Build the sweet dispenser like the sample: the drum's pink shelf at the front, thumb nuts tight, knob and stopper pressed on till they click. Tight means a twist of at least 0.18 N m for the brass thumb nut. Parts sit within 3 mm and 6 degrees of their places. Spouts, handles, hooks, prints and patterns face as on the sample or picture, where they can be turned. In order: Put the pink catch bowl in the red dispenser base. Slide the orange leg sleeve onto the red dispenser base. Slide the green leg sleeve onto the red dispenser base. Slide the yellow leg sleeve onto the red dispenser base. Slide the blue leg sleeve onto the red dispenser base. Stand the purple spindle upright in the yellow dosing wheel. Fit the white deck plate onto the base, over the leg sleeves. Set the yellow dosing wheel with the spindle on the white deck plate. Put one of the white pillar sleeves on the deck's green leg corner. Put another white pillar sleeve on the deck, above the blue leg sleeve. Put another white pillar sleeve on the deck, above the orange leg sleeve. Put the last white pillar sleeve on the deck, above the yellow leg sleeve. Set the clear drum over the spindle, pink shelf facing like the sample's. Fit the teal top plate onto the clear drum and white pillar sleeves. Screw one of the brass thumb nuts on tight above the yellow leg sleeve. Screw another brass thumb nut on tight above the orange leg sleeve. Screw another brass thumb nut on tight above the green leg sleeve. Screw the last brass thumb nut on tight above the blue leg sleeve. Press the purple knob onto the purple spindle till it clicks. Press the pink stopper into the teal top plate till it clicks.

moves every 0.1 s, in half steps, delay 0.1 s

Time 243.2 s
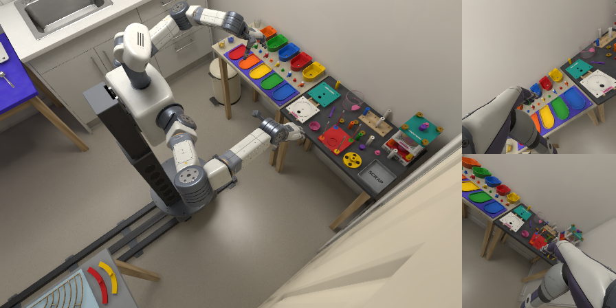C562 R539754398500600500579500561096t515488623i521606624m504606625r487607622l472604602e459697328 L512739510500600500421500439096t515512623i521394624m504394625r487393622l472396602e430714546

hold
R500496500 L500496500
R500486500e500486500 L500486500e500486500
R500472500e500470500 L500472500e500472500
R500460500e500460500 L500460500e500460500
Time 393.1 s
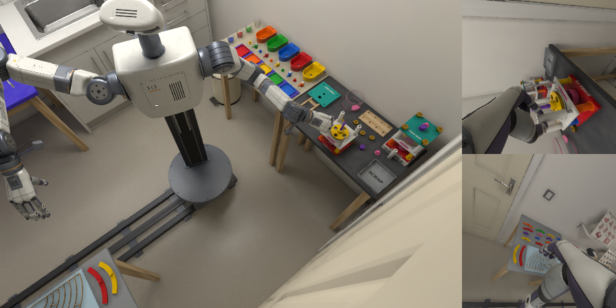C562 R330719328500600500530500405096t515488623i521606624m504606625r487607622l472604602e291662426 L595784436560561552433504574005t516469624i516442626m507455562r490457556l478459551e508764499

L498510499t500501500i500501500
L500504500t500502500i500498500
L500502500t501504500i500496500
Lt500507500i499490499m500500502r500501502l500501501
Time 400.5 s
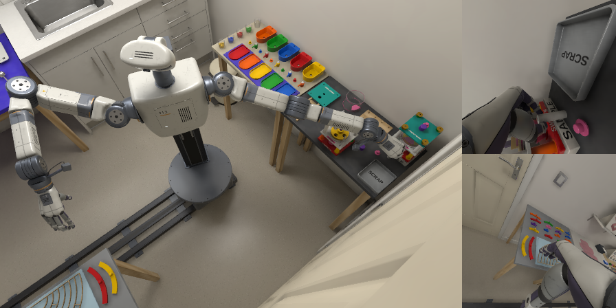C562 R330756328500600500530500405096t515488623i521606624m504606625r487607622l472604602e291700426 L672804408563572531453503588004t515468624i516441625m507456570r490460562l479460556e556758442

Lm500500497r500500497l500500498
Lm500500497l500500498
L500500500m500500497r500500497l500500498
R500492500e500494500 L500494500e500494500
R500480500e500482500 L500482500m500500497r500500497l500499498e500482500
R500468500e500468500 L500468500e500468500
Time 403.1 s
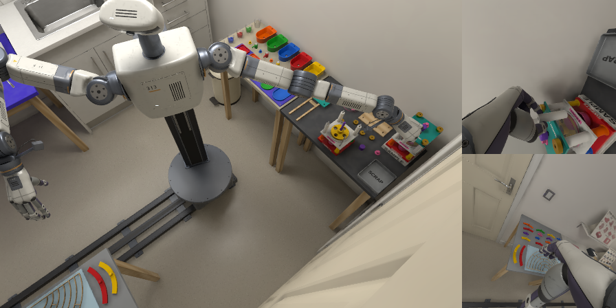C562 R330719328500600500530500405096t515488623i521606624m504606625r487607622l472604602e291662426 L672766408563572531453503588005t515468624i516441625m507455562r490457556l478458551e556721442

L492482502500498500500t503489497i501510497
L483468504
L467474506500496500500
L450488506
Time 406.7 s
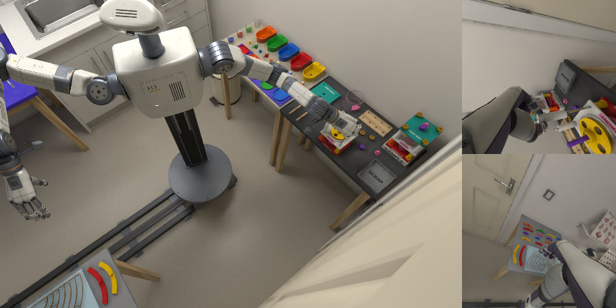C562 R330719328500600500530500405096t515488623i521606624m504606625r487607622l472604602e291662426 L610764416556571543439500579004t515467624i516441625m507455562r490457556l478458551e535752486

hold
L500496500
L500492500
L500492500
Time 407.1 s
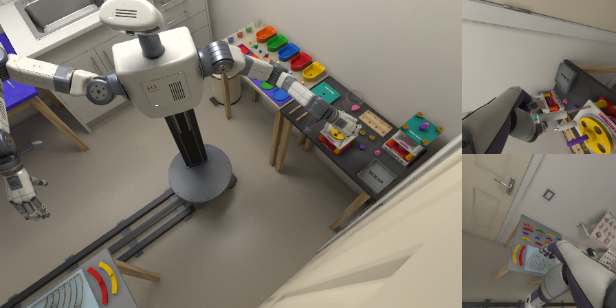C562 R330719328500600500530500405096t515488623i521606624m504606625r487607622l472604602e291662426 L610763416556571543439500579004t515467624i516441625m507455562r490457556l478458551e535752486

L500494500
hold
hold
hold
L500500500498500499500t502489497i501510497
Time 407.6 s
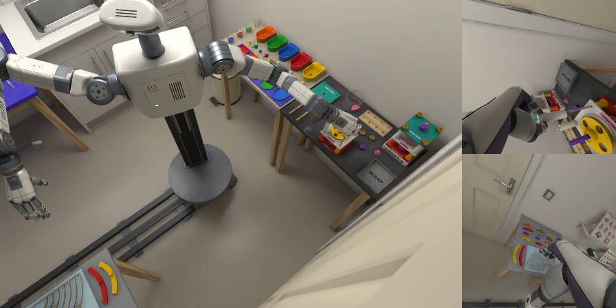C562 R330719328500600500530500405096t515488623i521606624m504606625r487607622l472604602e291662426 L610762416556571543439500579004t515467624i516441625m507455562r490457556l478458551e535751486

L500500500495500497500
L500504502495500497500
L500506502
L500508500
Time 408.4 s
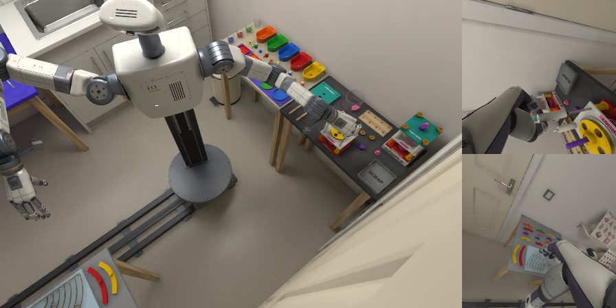C562 R330719328500600500530500405096t515488623i521606624m504606625r487607622l472604602e291662426 L610764416557571541439504579004t516467624i516440625m507455562r490457556l478458551e533753486

L500504500
hold
hold
hold
L500508500t500490497i502512496
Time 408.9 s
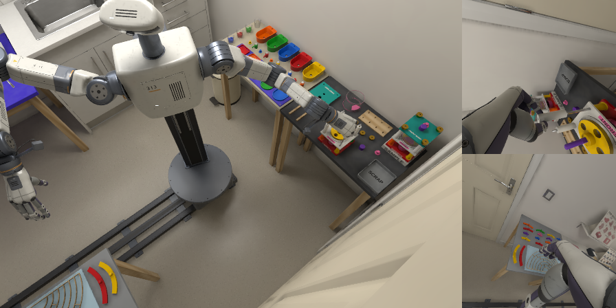C562 R330719328500600500530500405096t515488623i521606624m504606625r487607622l472604602e291662426 L610765416557571541439504579004t516467624i516440625m507455562r490457556l478458551e533753486

L500524500
L500542500
L500556500
L500562500
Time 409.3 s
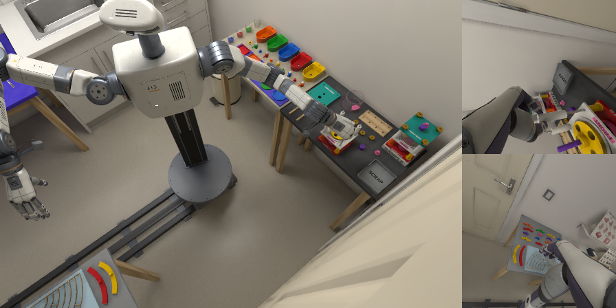C562 R330719328500600500530500405096t515488623i521606624m504606625r487607622l472604602e291662426 L610773416557571541439503579004t515467624i516441625m507455562r490457556l478458551e530756487

L500558500
L500548500
L500532500
L500520500t501495499i501506499
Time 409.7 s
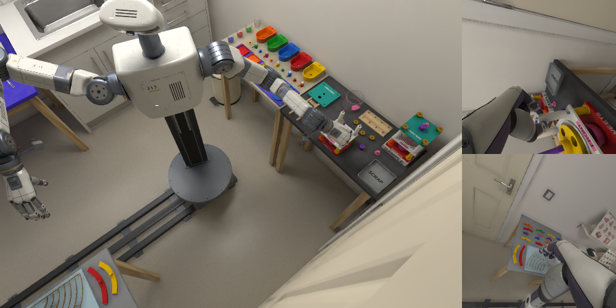C562 R330719328500600500530500405096t515488623i521606624m504606625r487607622l472604602e291662426 L610784416557571541439503579004t515467624i516441625m507455562r490457556l478458551e527759486

L500510500t500499500i500501500
Lt500502500i500498500
Lt500504500i500496500
Lt500507500i499492500m500500502r500501502l500501501
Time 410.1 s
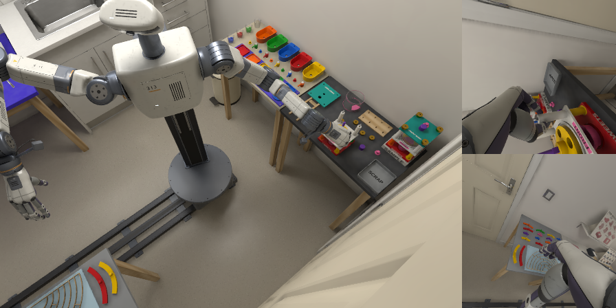C562 R330719328500600500530500405096t515488623i521606624m504606625r487607622l472604602e291662426 L610785416557571541439503579008t515470624i516438626m507455562r490457556l478458551e526760486

Lt500505500i499493500m500501507r500504504l501503503
Lm499501508r500501505l500501504
Li500499500m499501507r500501503l500501503
L500494500m500501504r500499505l501501506
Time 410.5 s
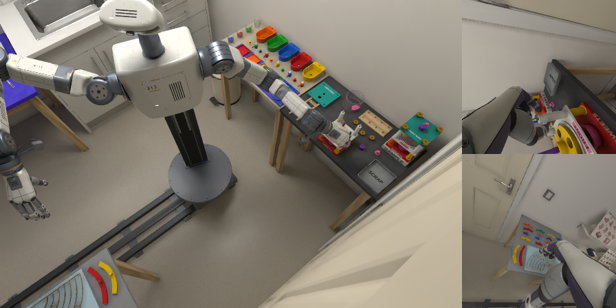C562 R330719328500600500530500405096t515488623i521606624m504606625r487607622l472604602e291662426 L610785416557571541439503579016t515475624i515431626m506456570r490459560l478460554e526760486

L498482500m500501503
L500468500m500500502
L500456500m500499502r500500502
L500456500r500501501
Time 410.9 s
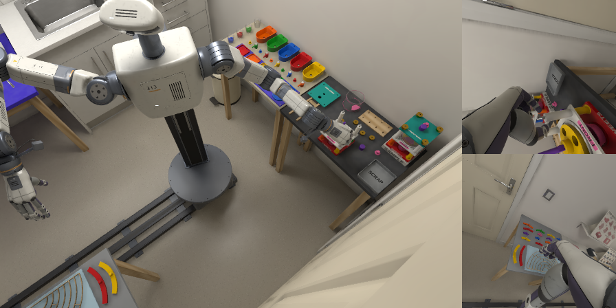C562 R330719328500600500530500405096t515488623i521606624m504606625r487607622l472604602e291662426 L610779416557571541439504579016t515475624i515431626m506457573r490459565l479461559e528758487

L500468500r500501501
L500480500r500501501
hold
hold
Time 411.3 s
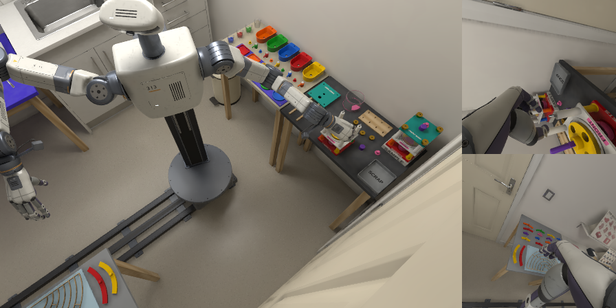C562 R330719328500600500530500405096t515488623i521606624m504606625r487607622l472604602e291662426 L610774416557571541439504579016t515475624i515431626m506456574r490460566l479461559e530757487

hold
L500500500t500501500i500499500m500500501
Lt500508501i500490501m499499509
Lt500520502i502479502m498492530
Lt500530500i505470499m498464546
Lt500529497i504474497m498443539
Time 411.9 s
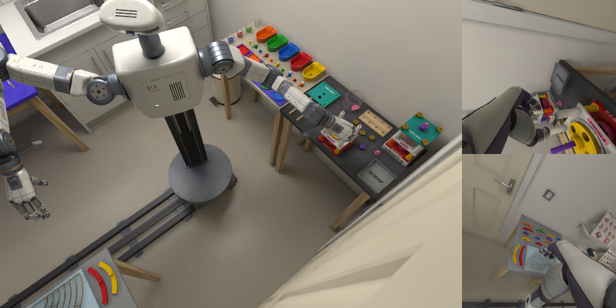C562 R330719328500600500530500405096t515488623i521606624m504606625r487607622l472604602e291662426 L610774416557571541439503579050t515494626i517410627m504447606r490460566l479461559e530757487

Li506484497m502453519
Lm503471503
Lm502488500
hold
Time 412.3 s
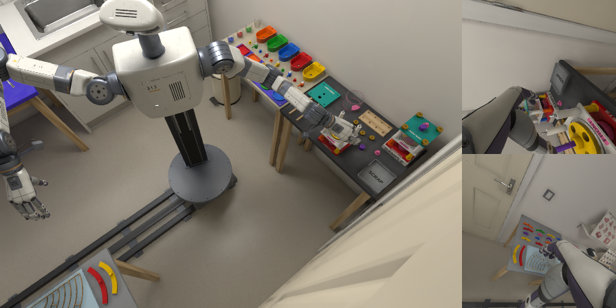C562 R330719328500600500530500405096t515488623i521606624m504606625r487607622l472604602e291662426 L610774416557571541439503579096t515512623i523394624m506398626r490460566l479461559e530757487

hold
hold
hold
L509500518495492503500
L520498540491486506500
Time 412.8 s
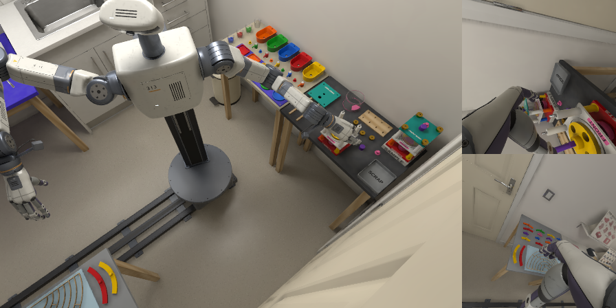C562 R330719328500600500530500405096t515488623i521606624m504606625r487607622l472604602e291662426 L610774418556572541438504578096t515512623i523395624m506394626r490460566l479461559e529757487

L530498561490480509500
L536498571486474512500
L540498579485472514500
L541498582485470514500
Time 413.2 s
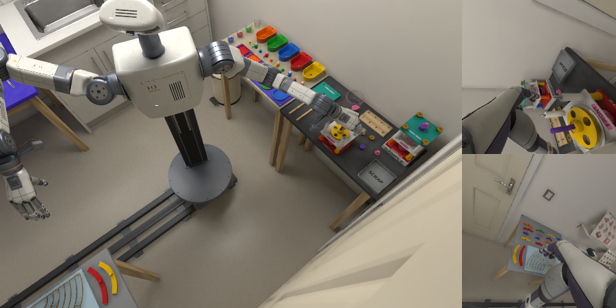C562 R330719328500600500530500405096t515488623i521606624m504606625r487607622l472604602e291662426 L617774432542581542424505565096t515512623i523395624m506394626r490460566l479461559e528757488

L542498584486470512500
L542500584484470512500
L539506583484470512500
L539512581484470510500
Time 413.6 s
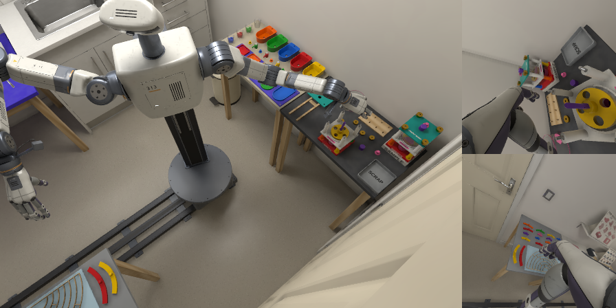C562 R330719328500600500530500405096t515488623i521606624m504606625r487607622l472604602e291662426 L627775453522590539410503543096t515512623i523395624m506394626r490460566l479461559e529756489

L538522579484470508500
L538530577483472506500
L536538576483470504500
L536542576481470505500
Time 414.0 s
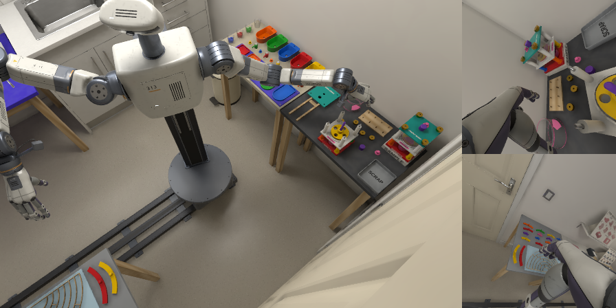C562 R330719328500600500530500405096t515488623i521606624m504606625r487607622l472604602e291662426 L633781467510595531403503525096t515512623i523395624m506394626r490460566l479461559e531755487

L533544574481472505500
L533542572482472502500
L528538563484474502500
L523530552488478503500
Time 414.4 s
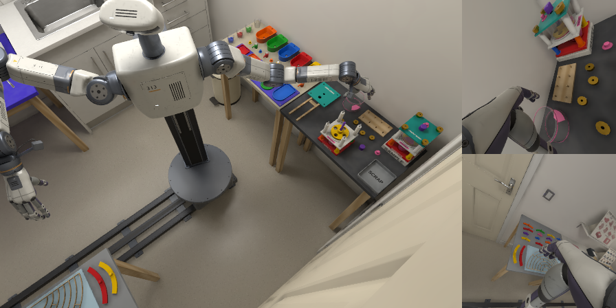C562 R330719328500600500530500405096t515488623i521606624m504606625r487607622l472604602e291662426 L640791482502598518400501504096t515512623i523395624m506394626r490460566l479461559e534753485

L518522537492484502500
L512512524494492500500
L505506511498496500500
hold
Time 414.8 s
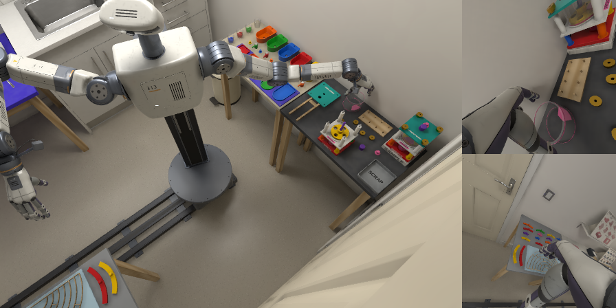C562 R330719328500600500530500405096t515488623i521606624m504606625r487607622l472604602e291662426 L643794488499599513400500496096t515512623i523395624m506394626r490460566l479461559e537750484

hold
hold
L500514502
L503528503
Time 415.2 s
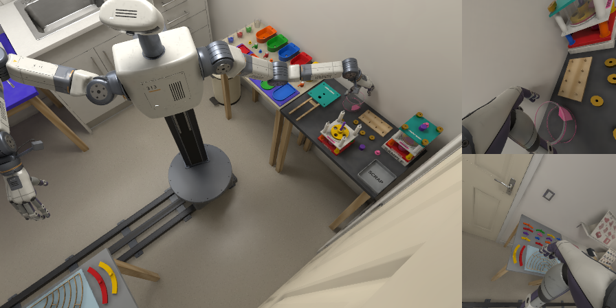C562 R330719328500600500530500405096t515488623i521606624m504606625r487607622l472604602e291662426 L643795488499599514400500495096t515512623i523395624m506394626r490460566l479461559e537750484

L501534504
L501530504501502498500
L501524504
L500516502500500500500t500489502i500505501m500505500
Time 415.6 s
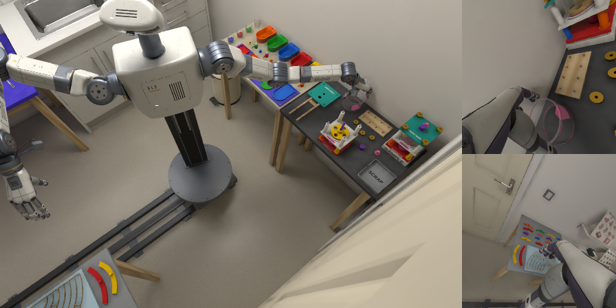C562 R330719328500600500530500405096t515488623i521606624m504606625r487607622l472604602e291662426 L643802489500599514400500496096t515512623i523395625m506394626r490460566l479461559e537751483

L500506500
L500502500t500491501i500504500
Lt500499500i501497499m500504499
hold
Lm500504500
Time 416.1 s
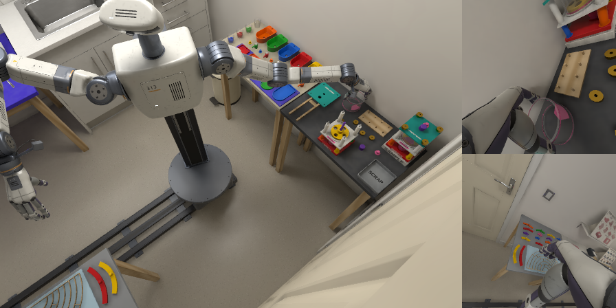C562 R330719328500600500530500405096t515488623i521606624m504606625r487607622l472604602e291662426 L643802489500599514400500496092t515507624i524399626m506401625r490460566l479461559e537751483

Lt500498501m500506500
Lm500501500
Lt500490502i499500500m500502500r500500499
L500502500t500484502i500503501m500504500r500500497l500499498
Lt501481502i500505502m500508501l501500497
Lm500509500r500500497l501500497
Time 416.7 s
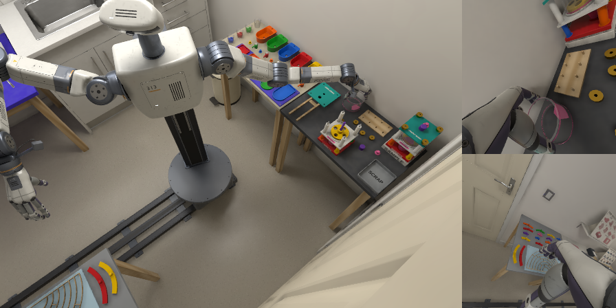C562 R330719328500600500530500405096t515488623i521606624m504606625r487607622l472604602e291662426 L643802489499599514400500496088t515503625i524399626m506401625r490460563l479461557e537750483

Lt500485501m500510500r500500497l501500497
Lm500511500r500500497
L500498500r500500497l500500498
L500482500r500500497l500500498
L500462498500502500500
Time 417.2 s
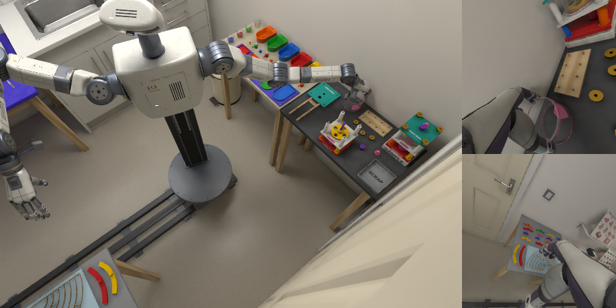C562 R330719328500600500530500405096t515488623i521606624m504606625r487607622l472604602e291662426 L643802489499599514400500496088t515504624i524400626m506402625r491460560l479461554e537751483

L492446485500512500500
L482438471500522500500r499499498l500499499
L476430461500530500500e482504527
L472428455500534500500
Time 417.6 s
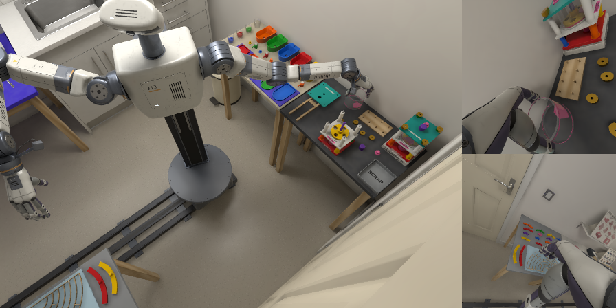C562 R330719328500600500530500405096t515488623i521606624m504606625r487607622l472604602e291662426 L641790484501599514400500507088t515504624i524400626m506402625r490460558l479460552e535751488

L472428453500536500500r500499499l500499499
L473426451498538500500
L473424451498538500500
L472426453500536502500r500498499l500499499
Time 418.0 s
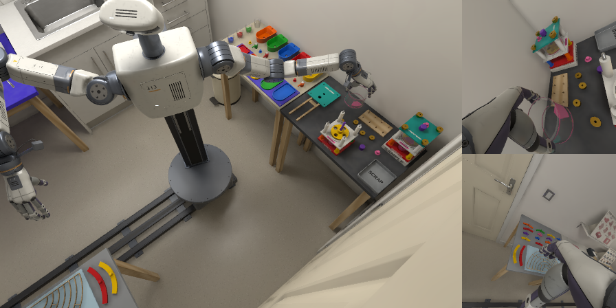C562 R330719328500600500530500405096t515488623i521606624m504606625r487607622l472604602e291662426 L635774474505599513406501534088t515504624i524400626m506402625r490459557l478459551e534750491

L471434450500536502500
L470444446498536500500
L466456438498536500500
L461472434500536500500
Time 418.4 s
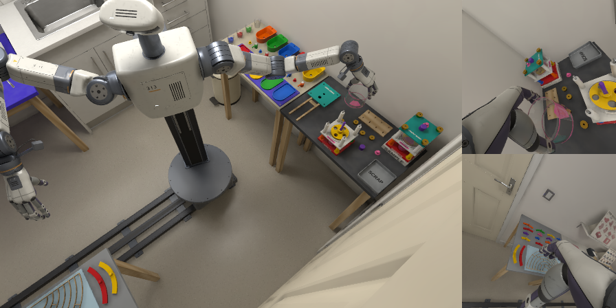C562 R330719328500600500530500405096t515488623i521606624m504606625r487607622l472604602e291662426 L628761463509599511418501558088t515503624i524400626m506402625r490457556l478458551e535748492

L457486428500536502500
L456496424499536502500
L455504421498536500500
L458512424500536500500
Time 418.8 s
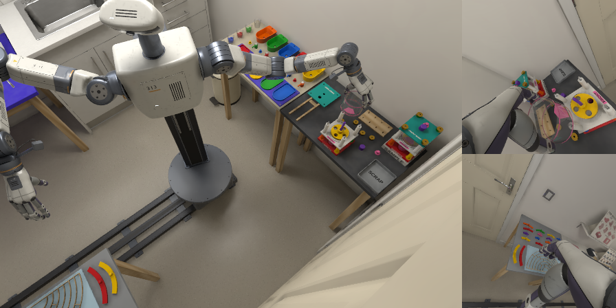C562 R330719328500600500530500405096t515488623i521606624m504606625r487607622l472604602e291662426 L618759445512599509440500580088t515503624i524400626m506402625r490457556l478458551e535749491

L466536438500534500500
L474562453498530500500
L485576475498522500500
L496572493498514500500
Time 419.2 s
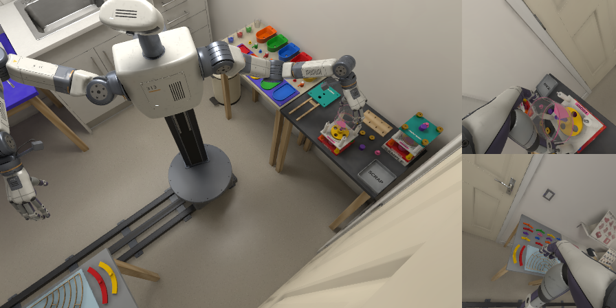C562 R330719328500600500530500405096t515488623i521606624m504606625r487607622l472604602e291662426 L612768434513599506457500590088t515503624i524400626m506402625r490457556l478458551e532753489

L500554500500508500500
L500532500500504500500
L498514500
hold
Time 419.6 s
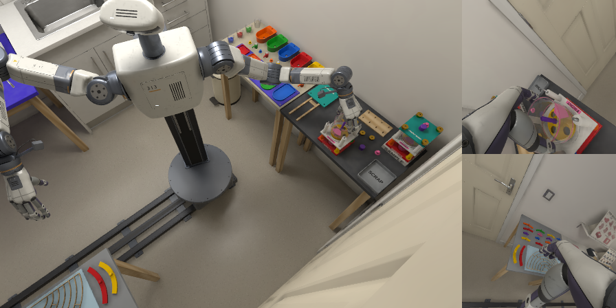C562 R330719328500600500530500405096t515488623i521606624m504606625r487607622l472604602e291662426 L612779434513599505462500593088t515503624i524400626m506402625r490457556l478458551e530755489

hold
hold
hold
L502502500
L504504499501500498500
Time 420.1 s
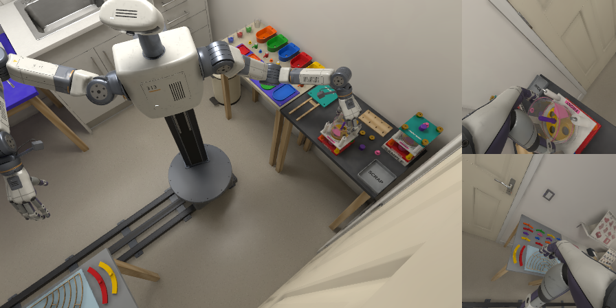C562 R330719328500600500530500405096t515488623i521606624m504606625r487607622l472604602e291662426 L612779434513599505462500593088t515503624i524400626m506402625r490457556l478458551e530755489

L502506500
L500510500
L500512500
L500510500
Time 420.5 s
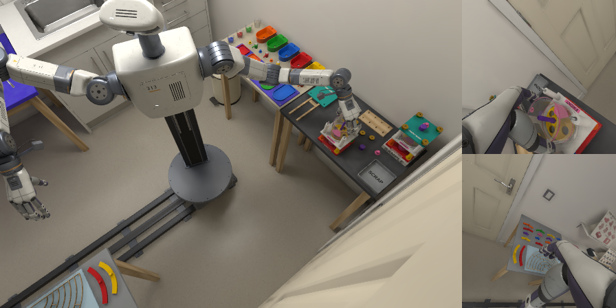C562 R330719328500600500530500405096t515488623i521606624m504606625r487607622l472604602e291662426 L612781434514599506462500593088t515503624i524400626m506402625r490457556l478458551e529756489

L500510500
L500510500
hold
hold
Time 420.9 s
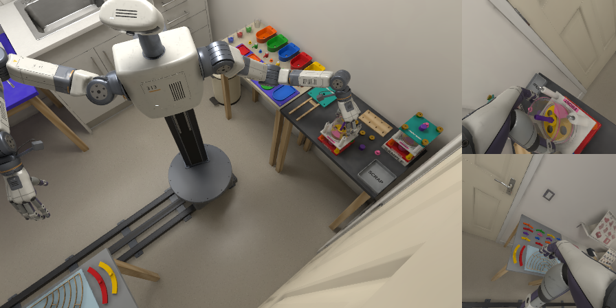C562 R330719328500600500530500405096t515488623i521606624m504606625r487607622l472604602e291662426 L612783434515599506462500593088t515503624i524400626m506402625r490457556l478458551e529757489

hold
L500502498
L500506498t500489501m500508500
L500506500t500497500i500501500m500503500
L500504500t500501500i500499500m500499500
L500502500t500503500i500497499m500496500
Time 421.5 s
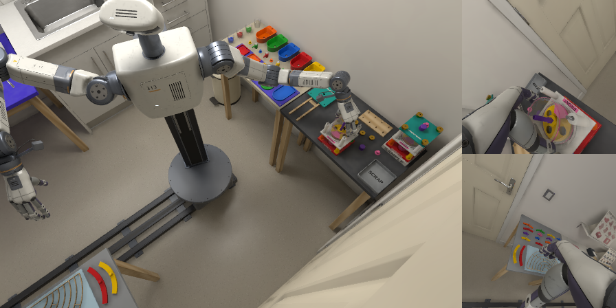C562 R330719328500600500530500405096t515488623i521606624m504606625r487607622l472604602e291662426 L612784434515599506462500593089t515505624i524400626m506401625r490457556l478458551e528757488

Lt500504500i500497499m500495500
Lt500507499i500497499m500493500r500502504l500502504
Lt500505499i500495498m500495500r500501504l500501503
Lm500498500r500502507l501502506
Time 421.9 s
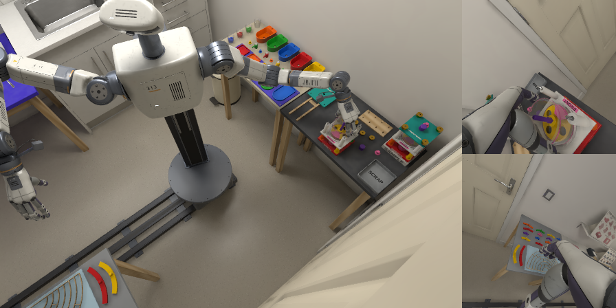C562 R330719328500600500530500405096t515488623i521606624m504606625r487607622l472604602e291662426 L612784434515599506462500593096t515512623i524397625m506394625r490459559l478460553e528757488

Ll501501503
L500498500i500497499r500500504l500500503
L500484500r500500502l500500502
L500464500t500495501i500501500m500505500r500500503l500501503
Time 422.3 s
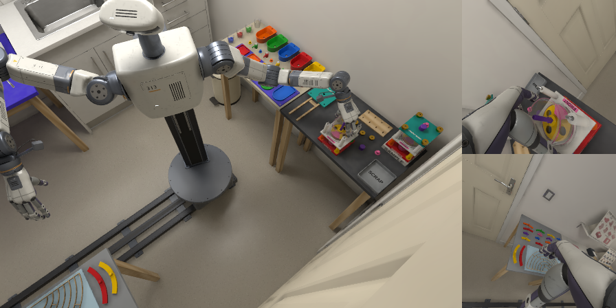C562 R330719328500600500530500405096t515488623i521606624m504606625r487607622l472604602e291662426 L612784434514599506462500593096t515513623i524397625m506394625r490459564l478460557e529756488

L500448506500492500500i500501500m500503500r500501502l501501502
L500444516500484500500t500497501m500503500
L500468533500474500500
L500496549498466500500
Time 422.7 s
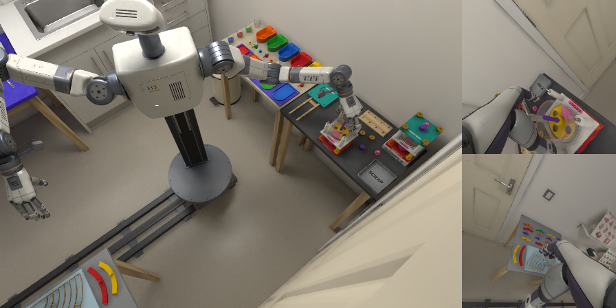C562 R330719328500600500530500405096t515488623i521606624m504606625r487607622l472604602e291662426 L612773437514599507455500589094t515509624i523402627m506397625r490460566l479461559e529755490

L500514558499464502500
L502514557500464502500
L502514557500464500500
L500514558500462500500
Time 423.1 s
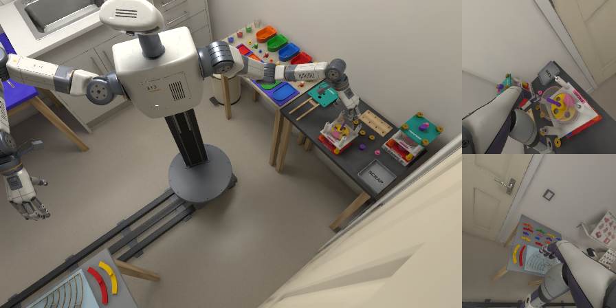C562 R330719328500600500530500405096t515488623i521606624m504606625r487607622l472604602e291662426 L613775449511599509432500574094t515509624i523402627m506398625r490460566l479461559e523759493

L500514558500464500500
L500512558500464500500
L501514560500462502500
L500512558500464502500
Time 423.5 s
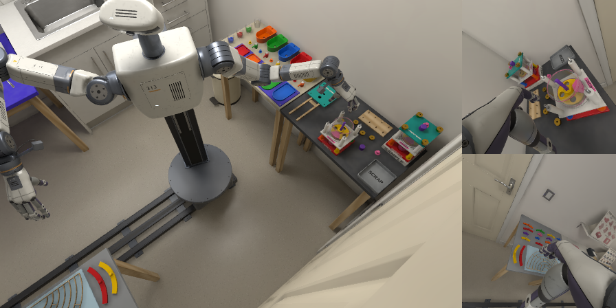C562 R330719328500600500530500405096t515488623i521606624m504606625r487607622l472604602e291662426 L613778462508599511415501552094t515509624i523402627m506398625r490460566l479461559e518762494

L500512558500464500500
L500512558500464500500
L502514555500464500500
L502514557500462500500
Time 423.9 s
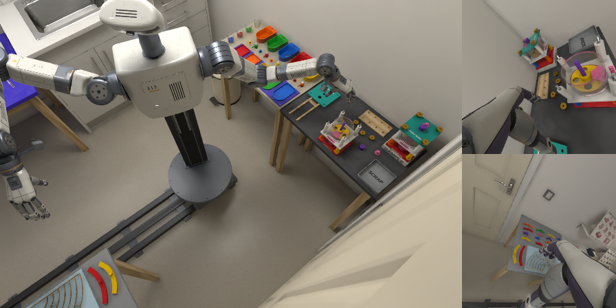C562 R330719328500600500530500405096t515488623i521606624m504606625r487607622l472604602e291662426 L613781474504599512404500527094t515509624i523402627m506398625r490460566l479461559e514764494

L500514558500462500500
L501514560500464500500
L501512560500464500500
L500512558500464500500
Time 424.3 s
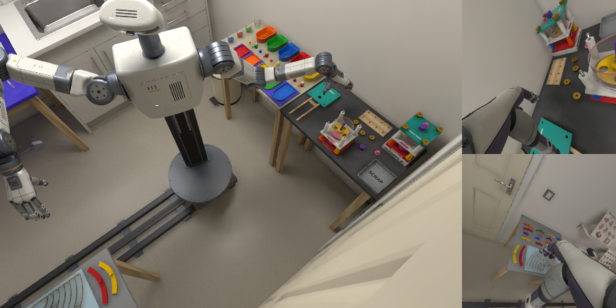C562 R330719328500600500530500405096t515488623i521606624m504606625r487607622l472604602e291662426 L613784489500599512400500496094t515509624i523402627m506398625r490460566l479461559e513766493

L500514558500464500500
L502514557500464500500
L502518555500462500500
L501524551500464500500
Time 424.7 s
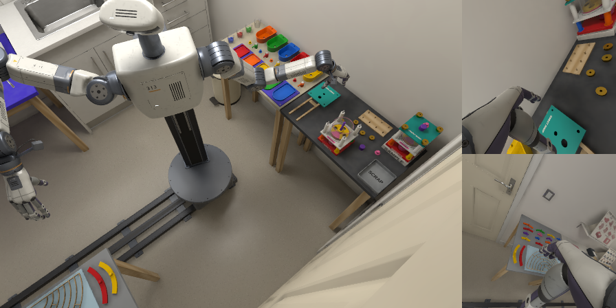C562 R330719328500600500530500405096t515488623i521606624m504606625r487607622l472604602e291662426 L613787500497599511404500472094t515509624i523402627m506398625r490460566l479461559e513766491

L500544548500464500500
L502560539500464500500
L500572523500470500500
L500574508500478498500
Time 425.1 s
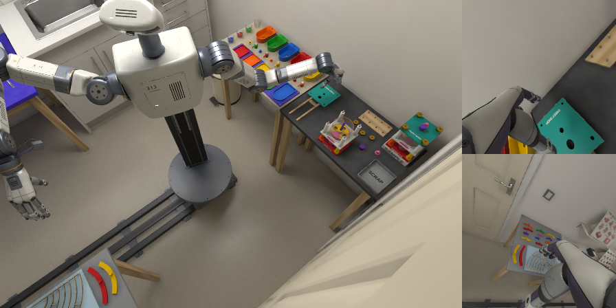C562 R330719328500600500530500405096t515488623i521606624m504606625r487607622l472604602e291662426 L613797509494599509415500447094t515509624i523402627m506398625r490460566l479461559e514767487

L500558502500488500500
L500540500500492500500
L500518500
hold
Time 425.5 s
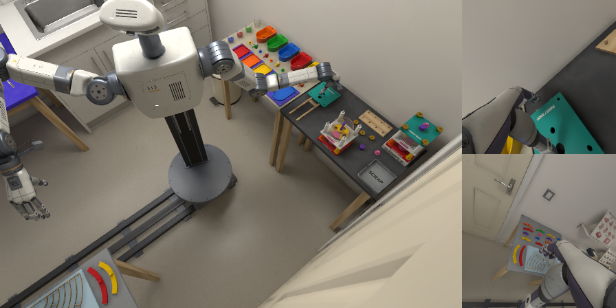C562 R330719328500600500530500405096t515488623i521606624m504606625r487607622l472604602e291662426 L613809510493599508420499439094t515509624i523402627m506398625r490460566l479461559e514769485

hold
L500500500
L500504500
L500508500502500500500
L500510498
